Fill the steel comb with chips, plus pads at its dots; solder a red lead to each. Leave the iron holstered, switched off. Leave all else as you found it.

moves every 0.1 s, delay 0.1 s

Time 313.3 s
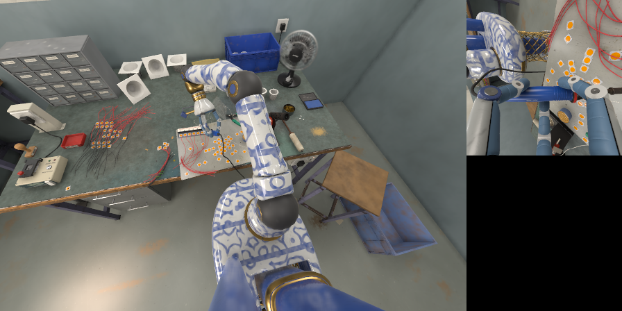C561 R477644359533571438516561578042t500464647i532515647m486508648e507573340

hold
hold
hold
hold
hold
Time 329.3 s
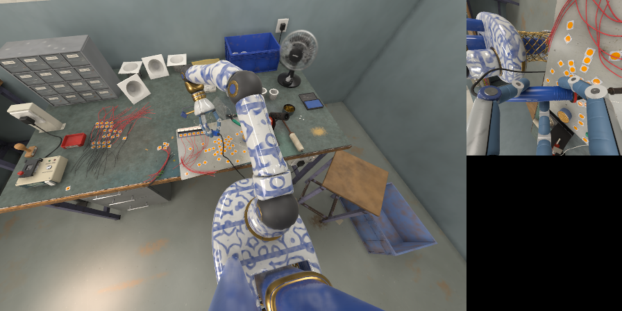C561 R477644359533571438516561578042t500464647i532515647m486508648e507573340

hold
hold
hold
hold
hold
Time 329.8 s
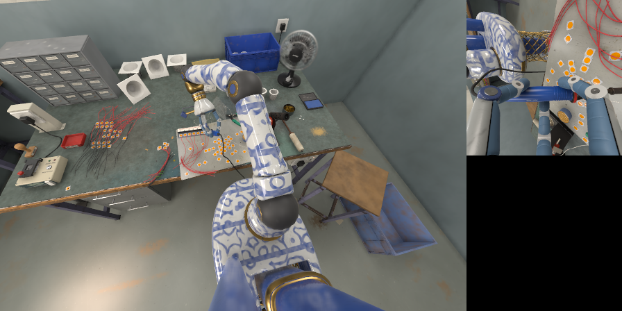C561 R477644359533571438516561578042t500464647i532515647m486508648e507573340

hold
hold
hold
hold
hold
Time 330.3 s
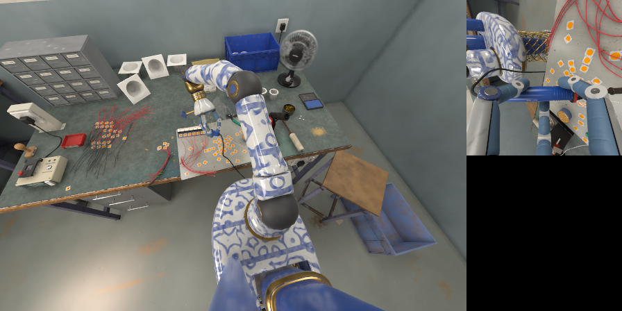C561 R477644359533571438516561578042t500464647i532515647m486508648e507573340

hold
hold
hold
hold
hold
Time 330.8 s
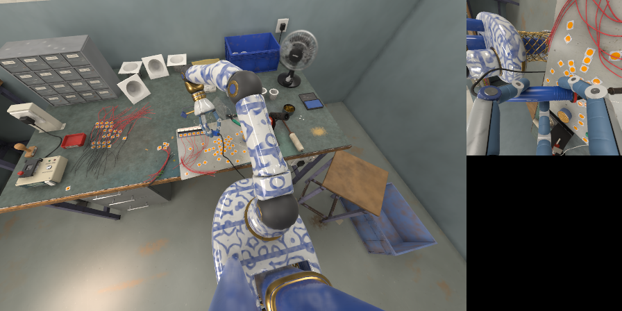C561 R477644359533571438516561578042t500464647i532515647m486508648e507573340

hold
hold
hold
hold
hold
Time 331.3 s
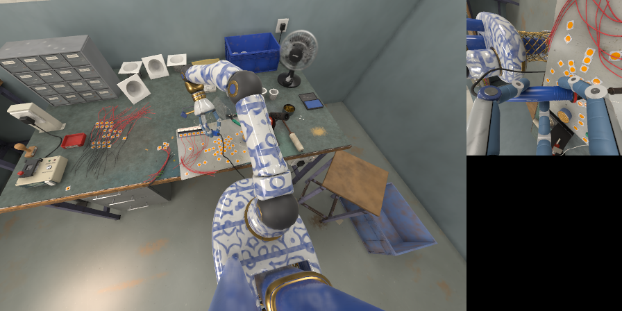C561 R477644359533571438516561578042t500464647i532515647m486508648e507573340

hold
hold
hold
hold
hold
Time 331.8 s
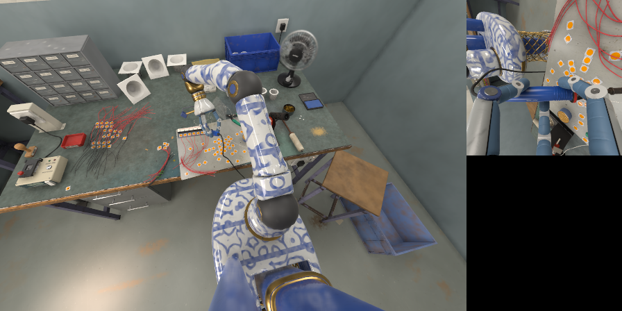C561 R477644359533571438516561578042t500464647i532515647m486508648e507573340

hold
hold
hold
hold
hold
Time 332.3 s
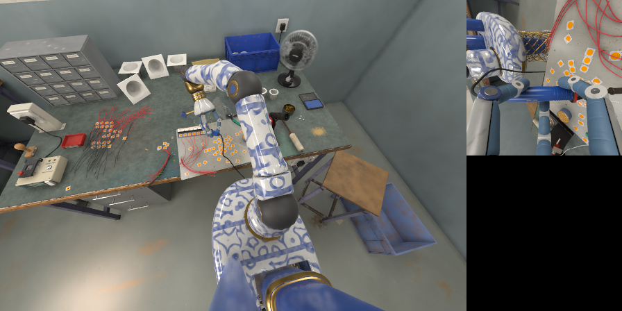C561 R477644359533571438516561578042t500464647i532515647m486508648e507573340

hold
hold
hold
hold
hold
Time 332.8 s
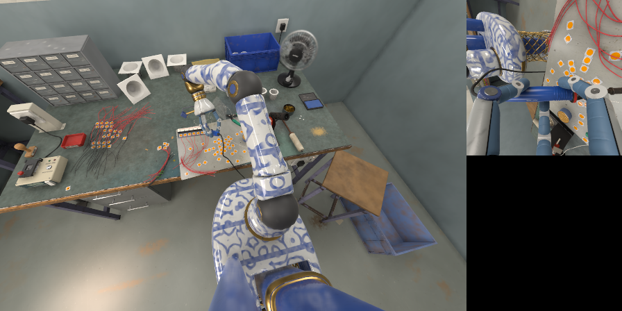C561 R477644359533571438516561578042t500464647i532515647m486508648e507573340

hold
hold
hold
hold
hold
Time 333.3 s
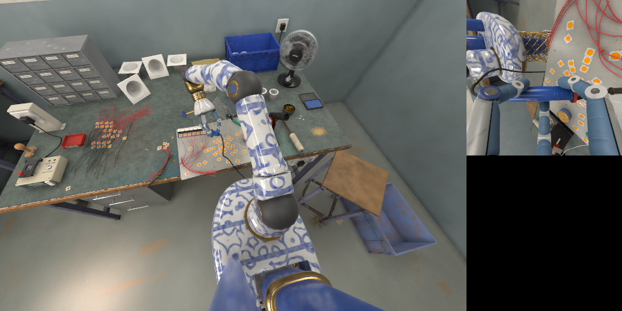C561 R477644359533571438516561578042t500464647i532515647m486508648e507573340

hold
hold
hold
hold
hold
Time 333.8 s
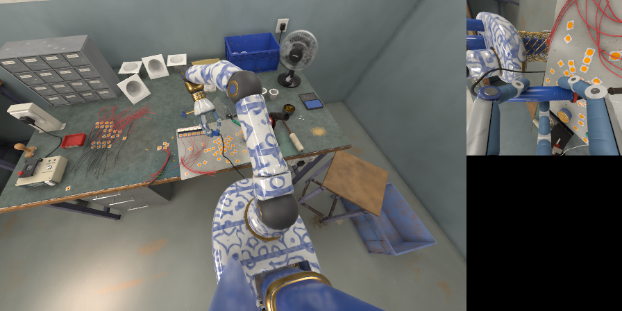C561 R477644359533571438516561578042t500464647i532515647m486508648e507573340

hold
hold
hold
hold
hold
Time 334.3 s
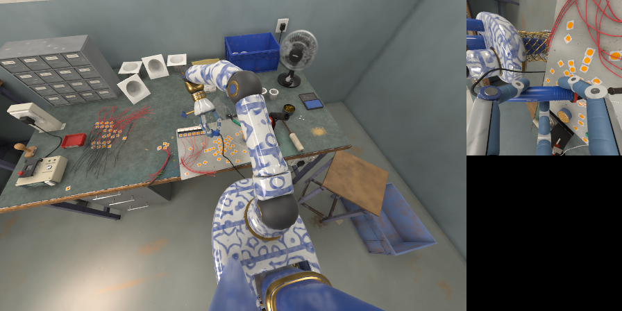C561 R477644359533571438516561578042t500464647i532515647m486508648e507573340

hold
hold
hold
hold
hold
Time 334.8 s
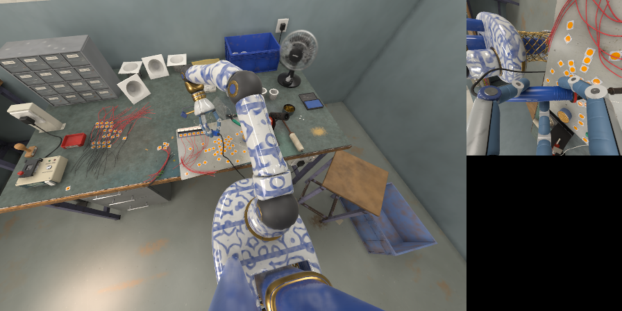C561 R477644359533571438516561578042t500464647i532515647m486508648e507573340

hold
hold
hold
hold
hold
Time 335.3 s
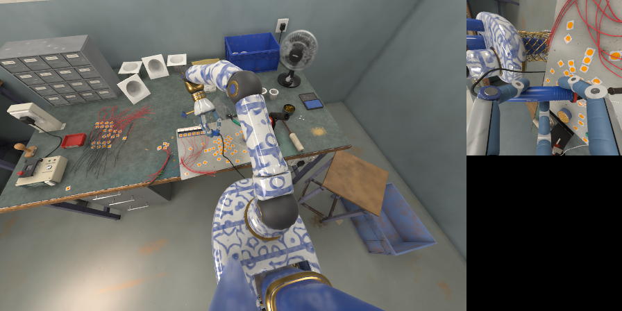C561 R477644359533571438516561578042t500464647i532515647m486508648e507573340

hold
hold
hold
hold
hold
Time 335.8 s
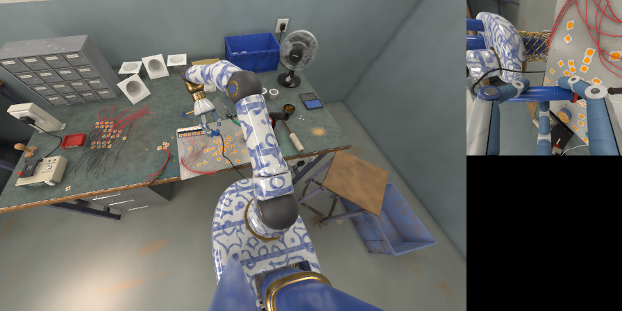C561 R477644359533571438516561578042t500464647i532515647m486508648e507573340

hold
hold
hold
hold
hold
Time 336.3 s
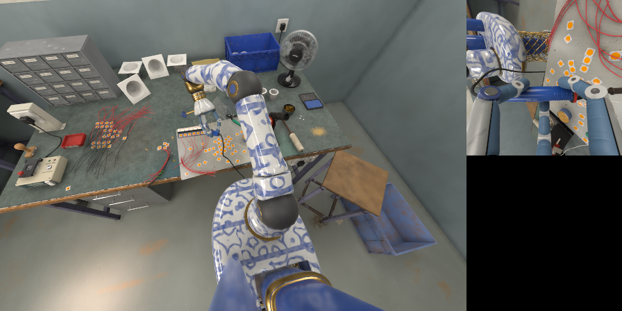C561 R477644359533571438516561578042t500464647i532515647m486508648e507573340

hold
hold
hold
hold
hold
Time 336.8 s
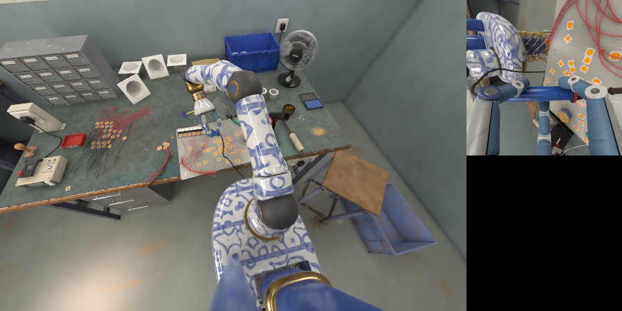C561 R477644359533571438516561578042t500464647i532515647m486508648e507573340

hold
hold
hold
hold
hold
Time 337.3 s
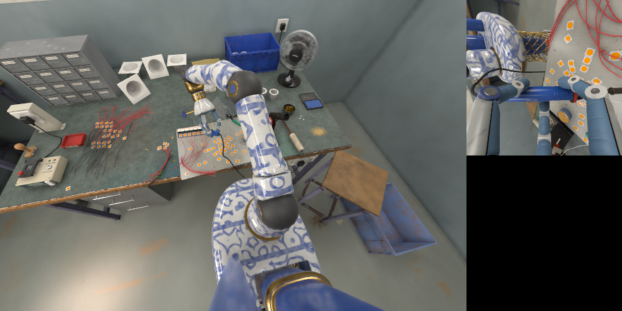C561 R477644359533571438516561578042t500464647i532515647m486508648e507573340

hold
hold
hold
hold
hold
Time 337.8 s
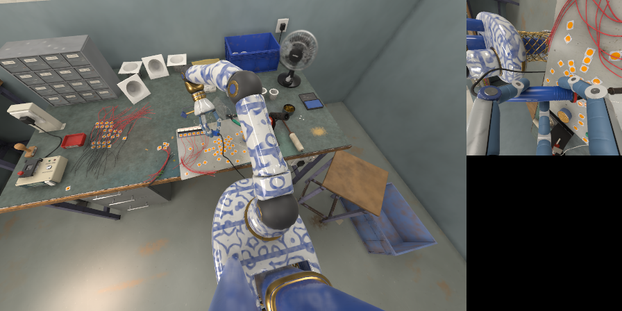C561 R477644359533571438516561578042t500464647i532515647m486508648e507573340

hold
hold
hold
hold
hold
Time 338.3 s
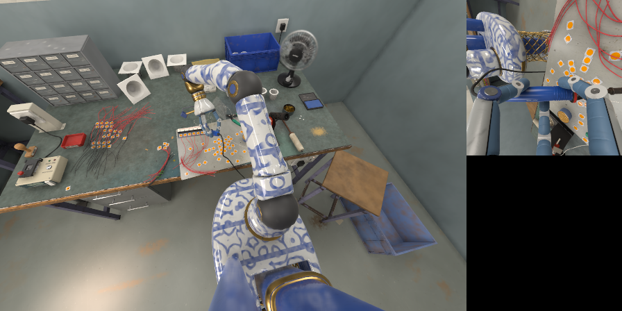C561 R477644359533571438516561578042t500464647i532515647m486508648e507573340

hold
hold
hold
hold
hold
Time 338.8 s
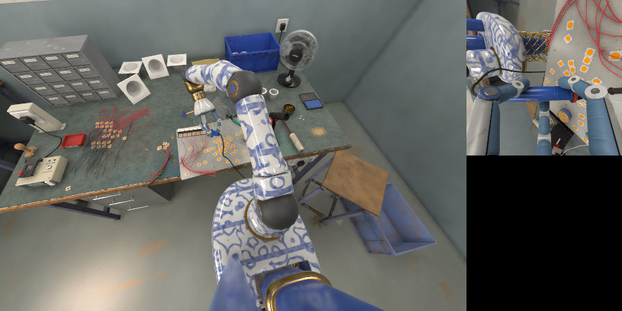C561 R477644359533571438516561578042t500464647i532515647m486508648e507573340

hold
hold
hold
hold
hold
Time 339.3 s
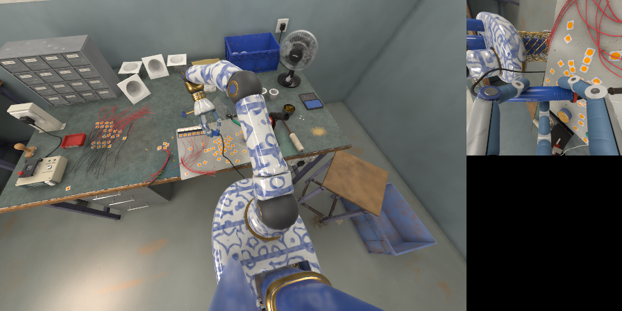C561 R477644359533571438516561578042t500464647i532515647m486508648e507573340

hold
hold
hold
hold
hold
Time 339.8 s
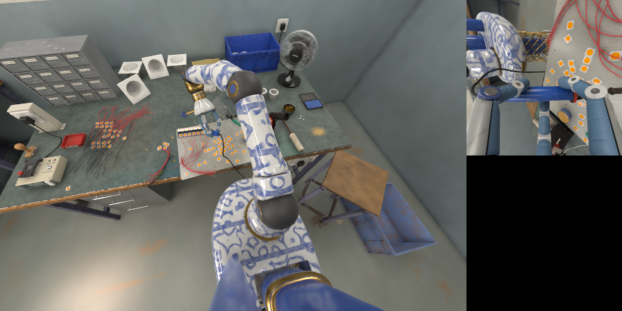C561 R477644359533571438516561578042t500464647i532515647m486508648e507573340

hold
hold
hold
hold
hold
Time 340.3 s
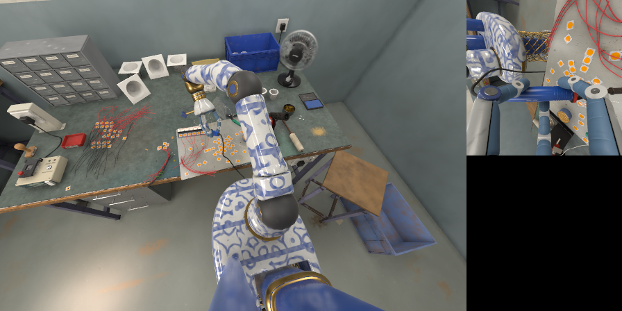C561 R477644359533571438516561578042t500464647i532515647m486508648e507573340

hold
hold
hold
hold
hold
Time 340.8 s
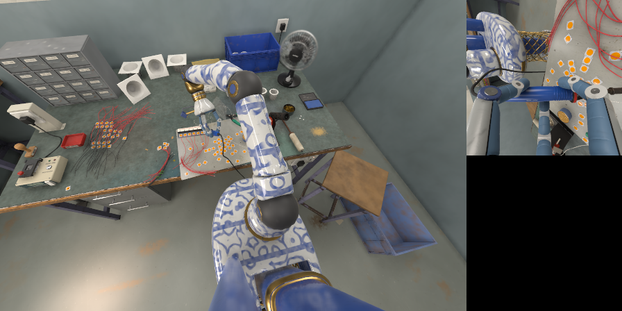C561 R477644359533571438516561578042t500464647i532515647m486508648e507573340

hold
hold
hold
hold
hold
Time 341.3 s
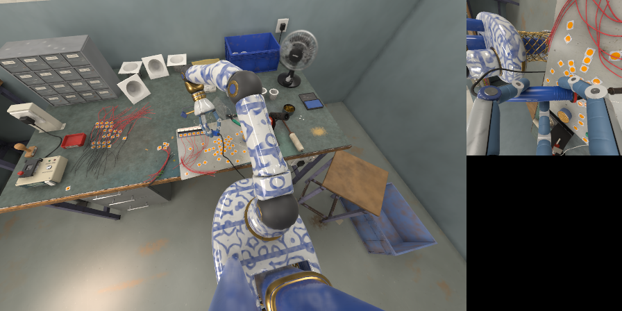C561 R477644359533571438516561578042t500464647i532515647m486508648e507573340

hold
hold
hold
hold
hold
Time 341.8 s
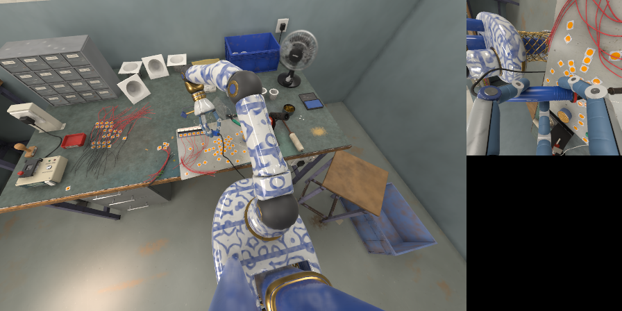C561 R477644359533571438516561578042t500464647i532515647m486508648e507573340

hold
hold
hold
hold
hold
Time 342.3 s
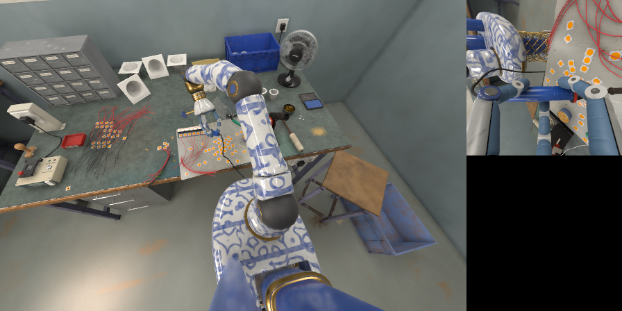C561 R477644359533571438516561578042t500464647i532515647m486508648e507573340

hold
hold
hold
hold
hold
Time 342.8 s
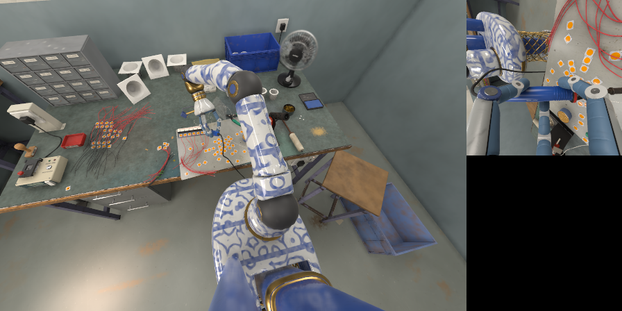C561 R477644359533571438516561578042t500464647i532515647m486508648e507573340

hold
hold
hold
hold
hold
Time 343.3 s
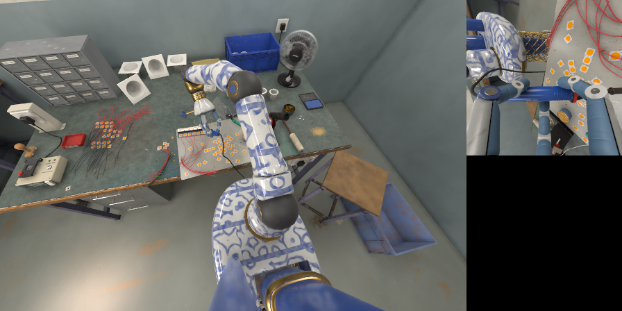C561 R477644359533571438516561578042t500464647i532515647m486508648e507573340

hold
hold
hold
hold
hold
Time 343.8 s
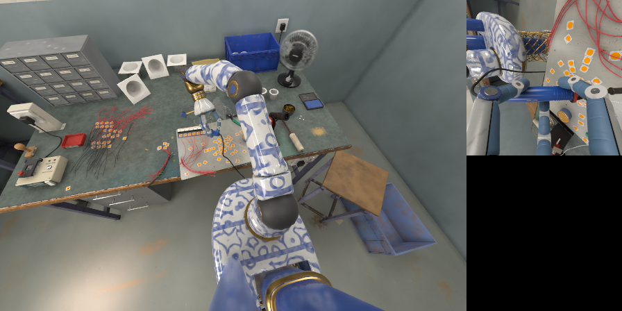C561 R477644359533571438516561578042t500464647i532515647m486508648e507573340

hold
hold
hold
hold
hold
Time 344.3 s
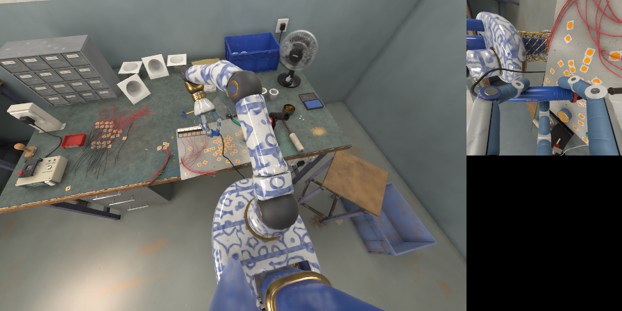C561 R477644359533571438516561578042t500464647i532515647m486508648e507573340

hold
hold
hold
hold
hold
